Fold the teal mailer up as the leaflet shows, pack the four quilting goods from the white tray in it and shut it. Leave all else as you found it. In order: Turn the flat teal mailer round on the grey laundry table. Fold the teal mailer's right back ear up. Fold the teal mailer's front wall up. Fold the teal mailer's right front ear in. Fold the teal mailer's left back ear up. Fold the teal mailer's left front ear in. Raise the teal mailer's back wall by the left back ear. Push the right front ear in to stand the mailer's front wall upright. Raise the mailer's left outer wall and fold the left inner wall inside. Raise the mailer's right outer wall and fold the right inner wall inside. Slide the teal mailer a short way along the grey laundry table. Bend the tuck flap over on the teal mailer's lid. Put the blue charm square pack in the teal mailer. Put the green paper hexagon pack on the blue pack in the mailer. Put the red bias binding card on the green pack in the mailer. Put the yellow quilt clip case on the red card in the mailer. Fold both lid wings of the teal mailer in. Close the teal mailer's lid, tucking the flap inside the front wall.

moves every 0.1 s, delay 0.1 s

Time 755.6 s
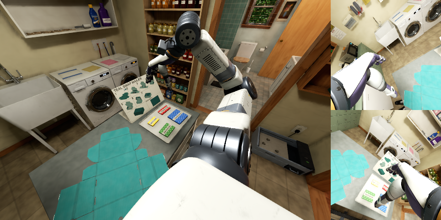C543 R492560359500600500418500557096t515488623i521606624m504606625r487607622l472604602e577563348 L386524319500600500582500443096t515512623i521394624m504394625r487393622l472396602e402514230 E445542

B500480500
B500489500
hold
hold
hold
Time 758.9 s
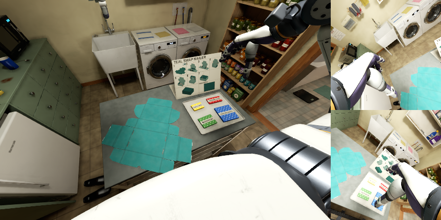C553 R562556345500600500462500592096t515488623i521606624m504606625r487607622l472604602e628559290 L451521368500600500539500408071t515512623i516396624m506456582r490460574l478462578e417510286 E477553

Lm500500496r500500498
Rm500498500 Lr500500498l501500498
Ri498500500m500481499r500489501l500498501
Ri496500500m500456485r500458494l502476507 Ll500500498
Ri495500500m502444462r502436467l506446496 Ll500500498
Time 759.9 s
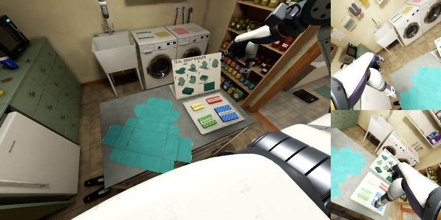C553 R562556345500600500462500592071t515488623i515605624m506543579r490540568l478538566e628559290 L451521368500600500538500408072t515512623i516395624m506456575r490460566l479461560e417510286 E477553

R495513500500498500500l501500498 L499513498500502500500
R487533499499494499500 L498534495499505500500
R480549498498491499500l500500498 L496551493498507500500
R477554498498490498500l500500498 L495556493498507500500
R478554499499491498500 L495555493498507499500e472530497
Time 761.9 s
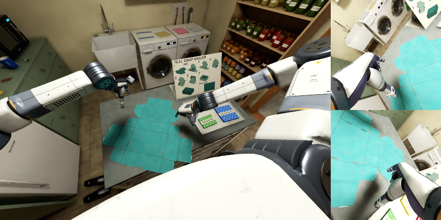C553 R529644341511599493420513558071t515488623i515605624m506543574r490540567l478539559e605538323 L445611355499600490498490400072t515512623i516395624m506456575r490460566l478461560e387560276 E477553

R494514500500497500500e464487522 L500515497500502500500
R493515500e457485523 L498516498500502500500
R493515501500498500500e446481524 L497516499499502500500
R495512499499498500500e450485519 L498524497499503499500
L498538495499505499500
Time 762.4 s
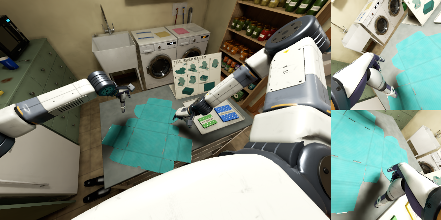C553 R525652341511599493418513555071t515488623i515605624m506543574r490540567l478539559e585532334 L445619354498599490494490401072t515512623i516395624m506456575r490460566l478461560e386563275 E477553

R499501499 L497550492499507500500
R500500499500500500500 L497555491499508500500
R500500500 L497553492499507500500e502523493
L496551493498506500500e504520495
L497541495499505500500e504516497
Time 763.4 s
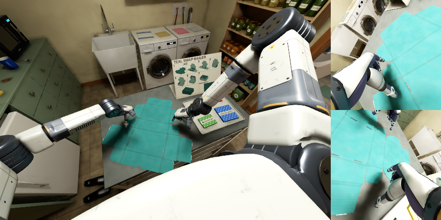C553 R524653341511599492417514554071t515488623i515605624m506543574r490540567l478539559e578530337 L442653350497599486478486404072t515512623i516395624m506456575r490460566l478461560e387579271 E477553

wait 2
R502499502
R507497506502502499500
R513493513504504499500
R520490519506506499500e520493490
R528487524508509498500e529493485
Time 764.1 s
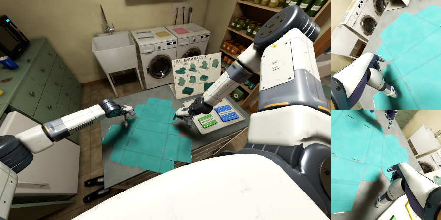C553 R527652344512599494418513556071t515488623i515605624m506543574r490540567l478539559e580528336 L442653350497599486478486404072t515512623i516395624m506456575r490460566l478461560e387579271 E477553

R536484526509511498500e535493480
R541483526509513498500e538494476
R545483524509514498500e542497471
R547485519508515497500e543502468
R546488513506516497500e545508464
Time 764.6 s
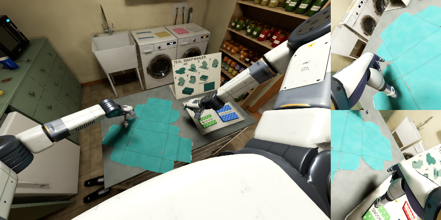C553 R545644357515599506431506572071t515488623i515605624m506543574r490540567l478539559e597525325 L442653350497599486478486404072t515512623i516395624m506456575r490460566l478461560e387579271 E477553

R542493505504516498500e543516463
R537500498502516499500e544526460
R528505494501513499500e539536461
R519510493499508498500e532542465
R508514492497503497500e525550468
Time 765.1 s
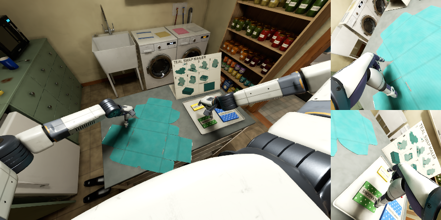C553 R565642359519598508453502588071t515488623i515605624m506543574r490540567l478539559e619535306 L442653350497599486478486404072t515512623i516395624m506456575r490460566l478461560e387579271 E477553

R496516490495499498500e518553474
R483519486493495499500e509558479
R472518485492492501500e502558485
R461516485492488502500e495558491
R455512485492486503500
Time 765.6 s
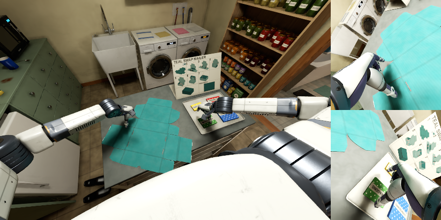C553 R561650353521598499450512586071t515488623i515605624m506543574r490540567l478539559e626562294 L442653350497599486478486404072t515512623i516395624m506456575r490460566l478461560e387579271 E477553

R451508486493484504500
R450505486494483505500
R452501487495482505500
R458498489497484505500
R464496491498486505500e484524506
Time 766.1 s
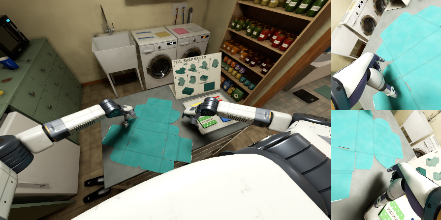C553 R537654345516598493428517568071t515488623i515605624m506543574r490540567l478539559e619585295 L442654350497599486478486404072t515512623i516395624m506456575r490460566l478461560e387579271 E477553

R472496493498489504500e487519504
R481497495499493503500
R491498497499496501500
hold
R500500500500500500500
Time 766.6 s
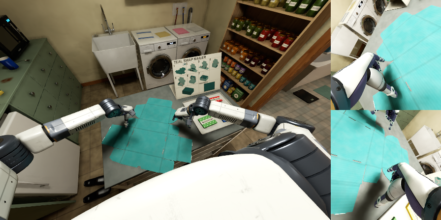C553 R525652342512599492417514554071t515488623i515605624m506543574r490540567l478539559e613593297 L442653350497599486478486404072t515512623i516395624m506456575r490460566l478461560e387579271 E477553

hold
hold
R499524501 L500522502
R499544501 L499541503500499500500
R500541500 L500539502
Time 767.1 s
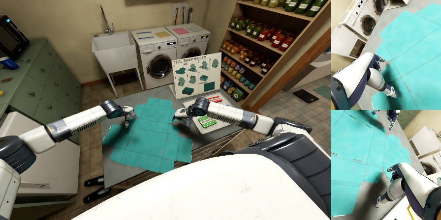C553 R524658342512599492417514554071t515488623i515605624m506543574r490540567l478539559e612594297 L442659350497599486478486404072t515512623i516394624m506456575r490460566l478461560e388580272 E477553

R500523500 L499521502
R500512500501500501500 L500511500
R501513499 L500511499
R501512500i501501500 L500511500
Ri502501500 L499510501
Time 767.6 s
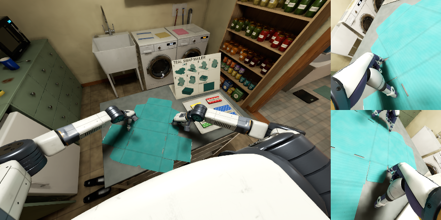C553 R523666344509599495417510554071t515488623i513605624m506543574r490540567l478539559e610599296 L442667352497599488478488403072t515512623i514394623m506456575r490460566l478461560e391587273 E477553

Ri503501500
R501510502i504501500 L498509501497500500500
Ri504502500
Ri504502500 Li502500500
R501509501i505502500 L499508501
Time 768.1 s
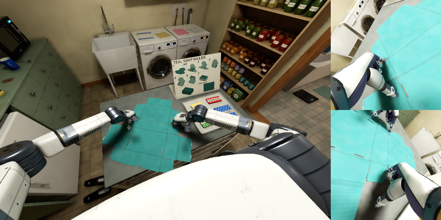C553 R524666344508600496416509554071t515488623i513605624m506543574r490540567l478539559e610599295 L442667352498599490478490403072t515512623i514394624m506456575r490460566l478461560e391587272 E477553

R501508500 L500507500
R501506499 L501505500i502501501
R501505498i505501500 L501504499
R501504498 L501503499i503501501
hold
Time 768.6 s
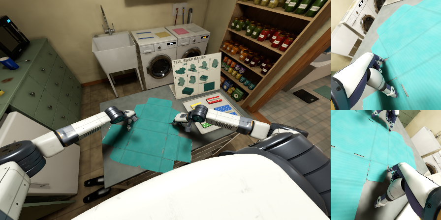C553 R524666342509600495417510555072t515488623i515607623m506543574r490540567l478539559e611598294 L442666351498599489479489403072t515512623i514394623m506456575r490460566l478461560e391587271 E477553

Ri505499501 Li503502501
Ri504498501
Ri502497501
R500502499i501497501
R501497499
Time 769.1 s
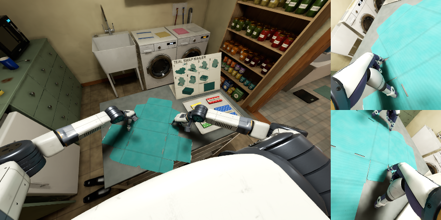C553 R525666342510599494417511554073t515488623i517608623m506543574r490540567l478539559e611598294 L442666351498599488479488403073t515512623i515394623m506456575r490460566l478461560e391587271 E477553

R501492500i500496501 Li502503501
R502493501i500496501
R503498501i498499500
R503503500i498501500
R502506500i498502500
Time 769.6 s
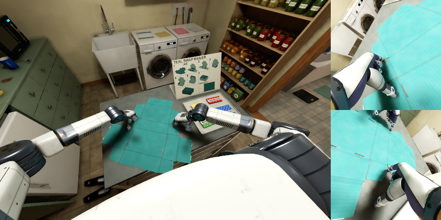C553 R526664341511599493417513554071t515488623i517604624m506543574r490540567l478539559e612597294 L442666351498599488479488403072t515512623i515394623m506456575r490460566l478461560e391587271 E477553

R501507500 Li502503501
R500507500
Li502505501
Li502506502
L502504499i502508503
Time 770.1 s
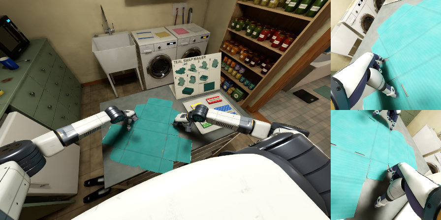C553 R526666342510599494417512554071t515488623i515605624m506543574r490540567l478539559e612598294 L442666351498599488479488403072t515512623i515394623m506456575r490460566l478461560e391587271 E477553

Li502509503
Li502511503
Li502511503
Ri500502499 Li502511503
Li502511503
Li501511503
hold
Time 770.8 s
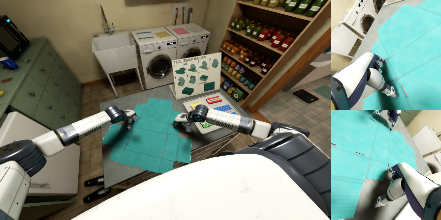C553 R526666341510599494417512554071t515488623i515604624m506543574r490540567l478539559e612597294 L443666351498599489479488403070t515512623i516399625m506456575r490460566l478461560e391587271 E477553

hold
Li501509502
R500503500i501503499 L499505497
R494502502 L496504495i501508501
R488501504 L493503492
R482501506i501504498 L488503487i500506501e490495493
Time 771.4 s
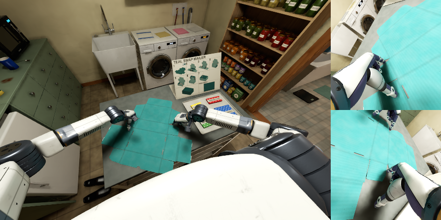C553 R524666342510599494417512554071t515488623i515604624m506543574r490540567l478539559e611598294 L442666350498599489478488403068t515512623i516402626m506456575r490460566l478461560e390587271 E477553

R480501508i501505498 L484504483
R477501510 L481504479
R475502511 L479504475i499506501
R473502512i500507497 L476504470
R471502512 L475504467
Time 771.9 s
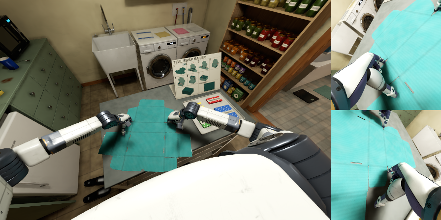C553 R514666346511599493417513554070t515488623i516603625m506543574r490540567l478539559e602605298 L435666341498599488478488403068t515512623i516402626m506456575r490460566l478461560e383585264 E477553

R470502511i500508497 L475504464i500506501
R470501509 L477504463
R471501507i501508497 L480504464i500506501e482491472
R474501505 L485504467
R483501503i501502499 L491504478
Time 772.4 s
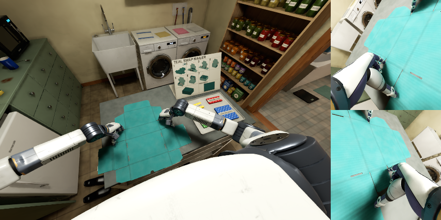C553 R500666351511599493417513554074t515488623i515610622m506543574r490540567l478539559e589612303 L424665325498599489478488403068t515512623i515403626m506456575r490460566l478461560e373582248 E477553

R493499502 L496502489
R500491501i500499500 L497494496
R502483502i500498501 L497485498
R502485502i500496502 L498485499i501500501
R501493500i500496502 Li500490498
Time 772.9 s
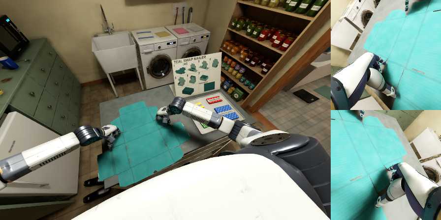C553 R498662351511599493417513554074t515488623i516610622m506543574r490540567l478539559e586613305 L422662321497599487478487403065t515512623i515408627m506456575r490460566l478461560e370579243 E477553

Li500488497
Li500490497
hold
hold
hold
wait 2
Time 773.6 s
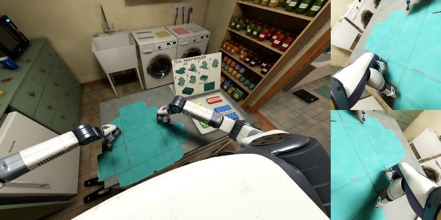C553 R498661351511599493417513554072t515488623i516606624m506543574r490540567l478539559e586612305 L422661320497599487478486403072t515512623i516395624m506456575r490460566l478461560e370578243 E477553

R507500500501494503500t500503501i499497501 L507498495501508501500
R515500499503488507500t500512502i499488502 L514496489503515502500
R523500497504484509500 L518495485504518502500
R526500494504484509500t500512500i500488499 L518495484504519502500
R524500494503483507500t500508496i500490492 L518495484504519502500
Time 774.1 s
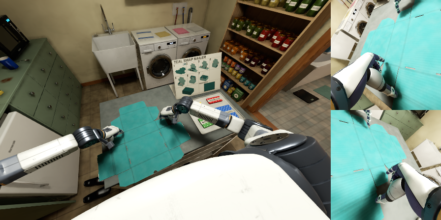C553 R504661351503600498408504540055t515499625i515594626m506543574r490540567l478539559e594608303 L427660316493599491461489409072t515512623i516395624m506456575r490460566l478461560e369577242 E477553

R520501493501482505500t500509491i500489487 L518496485504519501500
R518501492500481504500t500512484i501489484 L516497486503519501500
R519501491500482503500t500510485i500497492 L514498488503519502500e499491504
R522501490500482503500t500505491i501497494 L516500487504519502500
R523501489500481503500t500502498i500499500r500500499 L518503486504519501500
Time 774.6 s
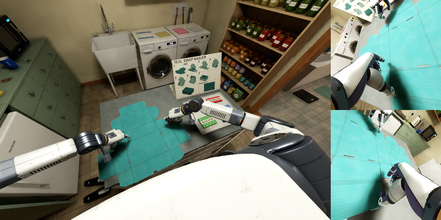C553 R514661347496600500401496510031t516515609i515579610m506543574r490540567l478539559e605599302 L435658310488599501433493426072t515512623i516395624m506456575r490460566l478461560e368575241 E477553

R521501490500481504500t500506500i501493498m500500498r500501498l501501499 L519508486504519500500
R519501490500481504500t500503500i500497500m501500500r500500499l501500500 L519510487504519500500
R520503490499481503500t501507498i501494498m500500498r500501498l501501498 L519512488504519501500
R522506489499481503500t501497498i500503499m500500501r500500501l500500501 L517512489504518501500
R522511487499481503500t500497499 L511514493502512500500
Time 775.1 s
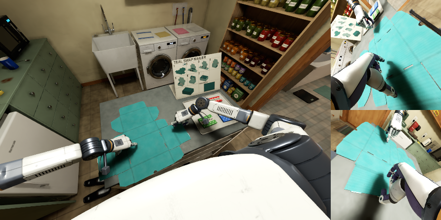C553 R524662341490599497403490478023t516521607i516573608m506543573r490540565l479539558e610594300 L444662304489599512413496451072t515512623i516395624m506456575r490460566l478461560e369575245 E477553

R521514486499482503500m500500502 L505515497
R513511491499489502500 L501515499
Rt500499500 L499514500
R500501500500499500500 L498511500
hold
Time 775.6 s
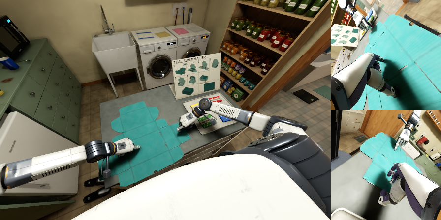C553 R531666337487599494410486460029t516516607i516578607m506543574r490540566l478539560e611595300 L447668303492598516409499458072t515512623i514394623m506456575r490460566l478461560e371577248 E477553

hold
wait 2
R499501502 Li502500500
hold
R500501503 Lt501499500
hold
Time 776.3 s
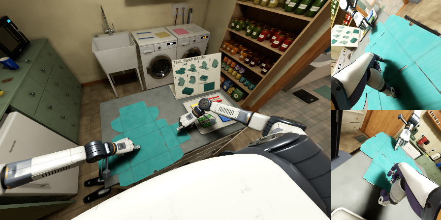C553 R530667338487599494410486459029t516516607i516578607m506543574r490540566l478539560e610595300 L447668303493598516409500458073t514513623i514394623m506456575r490460566l478461560e370577247 E477553

Lt502498501i503501501
Li503502501
Li503503501
Li503504501
Li503505502
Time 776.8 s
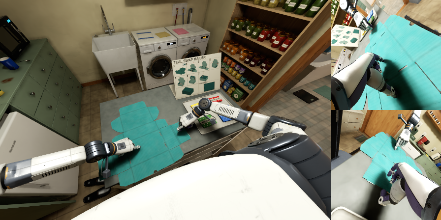C553 R531667338487599494410486459029t516516607i516578607m506543574r490540566l478539560e610595300 L447667303493598516409500458073t515513623i515394623m506456575r490460566l478461560e370577247 E477553

Li503507503
R499503501 Lt501497501i503508503
R496511500 Li503509503
R493516499 Li502510503
R491512498
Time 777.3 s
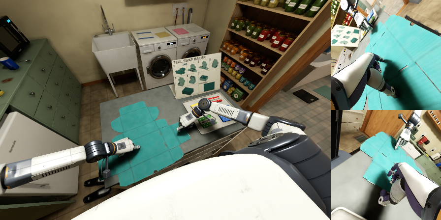C553 R530668338487599494410486459029t516516607i516578607m506543574r490540566l478539560e609596300 L447667303493598516409500458073t516513623i515395624m506456575r490460566l478461560e370577247 E477553

R491505498 Lt500496501i502510502
R494502498
R497501499 Lt500495501i502511502
R498497499 Li503512503
R498492499 Li503512503
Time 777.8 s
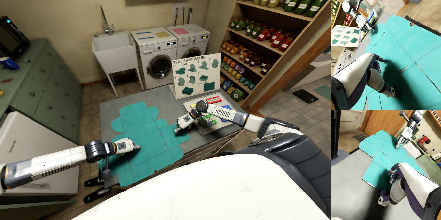C553 R527670337487599495410486459030t516515607i516578607m506543574r490540566l479539560e607598300 L447667303493598516409501458072t515513622i515396624m506456575r490460566l478461560e370577247 E477553

R497487499 Lt501495501
R496485499499500501500
R494481498497500505500t500502499
R491478497496500508500
R489477496495500511500t500503499
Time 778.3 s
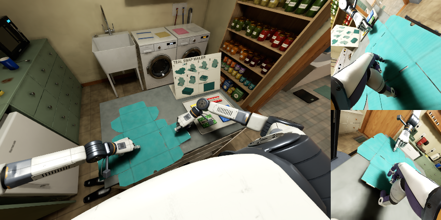C553 R526664336485599494410484459031t516514608i516578607m506543574r490540566l478539560e609596300 L447667303493598516409500458070t515511623i515396624m506456575r490460566l478461560e370577247 E477553

R486477494494500513500 Li502512503
R483479493493500514500
R485481494494499512500t500503499
R497482499497499504500
R505483509501500495500
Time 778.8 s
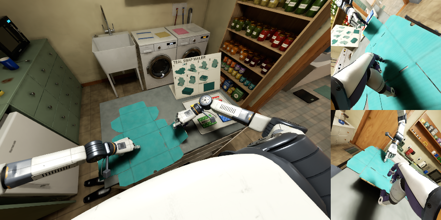C553 R520653333466593485415463462029t516517607i516578607m506543574r490540566l479539560e610596298 L447667303493598516409500458069t515511623i515397624m506456575r490460566l478461560e370577247 E477553

R496490524505500488500t500499500
R479501533506500486500
R466509536506500486500e463514533
R460514533505500489500t500499500 Lt502498500
R458519527503500494500
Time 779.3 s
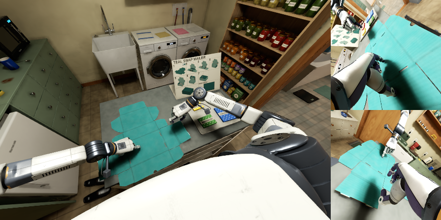C553 R515650344482598491411480460028t516517607i516578607m506543574r490540566l479539560e603597307 L447667303493598516409500458069t515510623i515396624m506456575r490460566l478461560e370577247 E477553

R459526520
R467536511
R476542504
R487537500
R493526499
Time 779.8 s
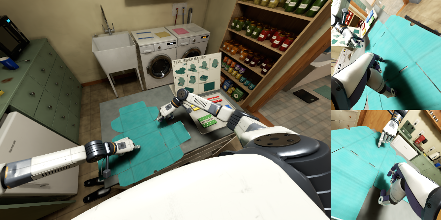C553 R498664352487599493410485459029t516517607i516578607m506543574r490540566l479539560e583606315 L447667303493598516409500458069t515510623i515396624m506456575r490460566l478461560e370577247 E477553

R493513498
R492505497
R494502498
R496501499
R497498500
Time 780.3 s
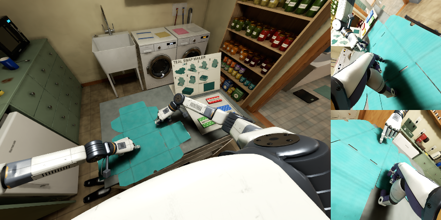C553 R495670352487599494410486459029t516516607i516578607m506543574r490540566l479539560e579609314 L447667303493598516409500458069t515511623i515397624m506456575r490460566l478461560e370577248 E477553

R497493499t499500500
R497487499498500503500t499501500
R496484499497500507500
R495483499495500511500
R494481499494500513500
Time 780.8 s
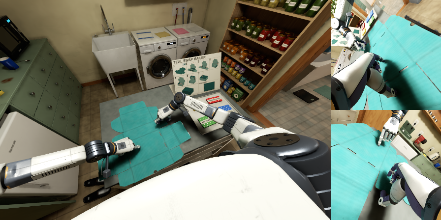C553 R495666351483598493410482460031t516514608i516578607m506543574r490540566l479539560e580609314 L447667303493598516409500458069t515511623i515397624m506456575r490460566l478461560e370577247 E477553

R492480498493500515500t500503498
R489480496492499516500t499503498 Lt502498501
R486481495492499517500t499503498
R483483493492499516500e494507495
R480486492492500515500
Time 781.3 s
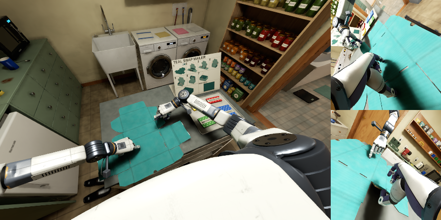C553 R491656350460590482418456463029t516517607i516578607m506543574r490540566l479539560e580611311 L447667303493598516409500458069t515511623i515397624m506456575r490460566l478461560e370577247 E477553

R476491490492500515500 Lt502497500
R470501488493500515500t499499500
R465513486494500514500t499498501
R464521485495500510500t500497501 Lt503497501
R467523487497500506500
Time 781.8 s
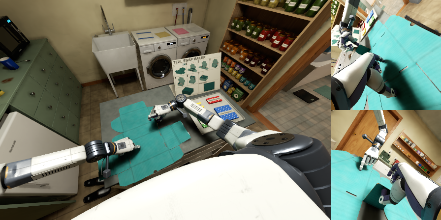C553 R478652344439575473432434469027t515518606i516578607m506543574r490540566l479539560e572617308 L447667303493598516409500458069t515510622i515397624m506456575r490460566l478461560e370577247 E477553

R474529489t501498500
R480530492
R489520496
R494515497
R495514497
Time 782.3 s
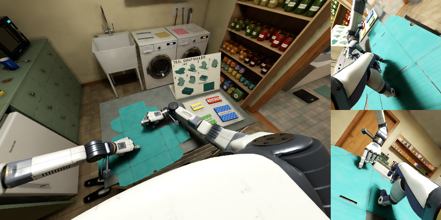C553 R467661340436572472435430470029t516517607i516578607m506543574r490540566l479539560e561622306 L446667304492598516409500458068t515510623i515397624m506456575r490460566l478461560e370577248 E477553

R495508498t500498500
R497490498499499499500e508498502
R500472499500500496500e520492505
R507458499502502493500e532487507 Lt501498500i503511503
R515459496504504491500e538484505
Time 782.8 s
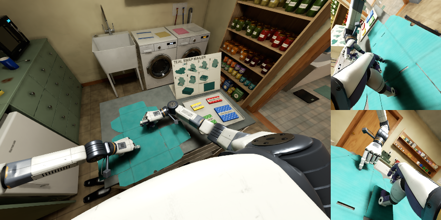C553 R467657339440575473431434469030t516516607i516578607m506543574r490540566l479539560e566620306 L447667303493598516409500458068t517510623i515397624m506456575r490460566l478461560e370577247 E477553

R518468492505505490500t501500500 L496511498
R517477492504506490500 Lt501498500
R511487494502504493500t500501500 Lt501498500
R506494498501502496500
hold
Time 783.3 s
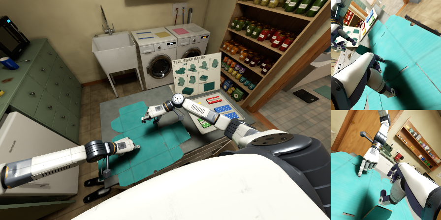C553 R475643336452586483419449471030t516516607i516578607m506543574r490540566l479539560e582613308 L447667303492598516409500458068t516510623i515397624m506456575r490460566l478461560e370577248 E477553

hold
hold
hold
Rt501499501i500502503m500500501
Rt502495509i500508511m499501513r500500503l501499501
Rt501485516i502518517m498516536r499503529l501498516
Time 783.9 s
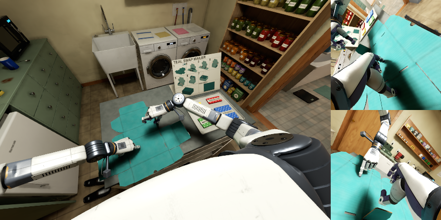C553 R476642336453587484418450471029t516516607i516578608m506543575r490540566l479539560e583612308 L447667303492598516409500458068t516510622i515397624m506456575r490460566l478461560e370577247 E477553

Rt497477514i503523513m498547547r497531552l499512540
Rt497477507i505518505m499559536r497556551l494544546
Rt501485501m500548515r498564527l493563527
Rt500494500i502503500r500539505l493551506
Rt500498500m500508500r501518498l499524495
